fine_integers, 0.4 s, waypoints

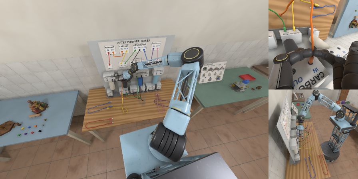R 778 115 1145, 25 54 -80, 0 83 56, 0, tips 0 -13 158, 30 117 163, 0 6 160, -30 121 160. Base. Head -16 50. Camera 14 182 1891, 62 -18 -77, -28 -96 0
77751,11453,114508,1005,27706,8468,0,0,-1348,15794,3034,11742,16326,0,604,15972,-3034,12121,15994,0,0,0,-2789,8726

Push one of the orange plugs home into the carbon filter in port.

79381,11290,114457,1004,27706,8465,0,0,415,14560,3034,10951,16863,0,-1967,13958,-3034,10890,16973,-32,0,4,-2784,8724
